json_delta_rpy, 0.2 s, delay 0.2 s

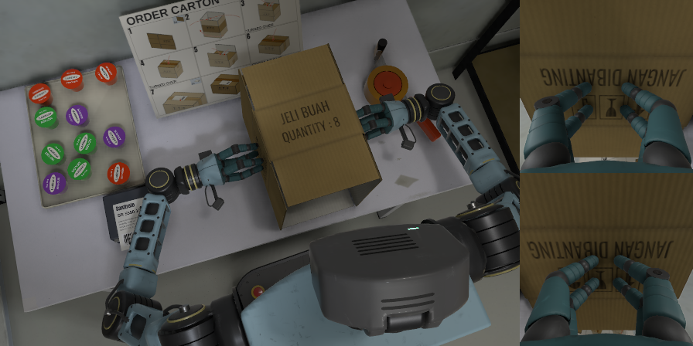R 404 -204 156, 3 100 -1, 0 1 100, 20, tips 19 -18 131, 19 18 131, -19 17 131, -19 -19 131. L 410 32 155, -2 -100 0, 0 0 -100, 39, tips 19 28 131, 19 -27 131, -19 -28 131, -19 29 131. Base. Camera 96 128 1250, 24 -8 -97, -33 -94 0

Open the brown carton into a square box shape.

{"right": {"position": {"x": -0.3, "y": -0.1, "z": 0.8}, "index": {"index_x": 0.0, "index_y": -0.6, "index_z": 1.1}}, "left": {"position": {"x": 0.0, "y": -0.1, "z": 0.7}, "grip": 0.36}}
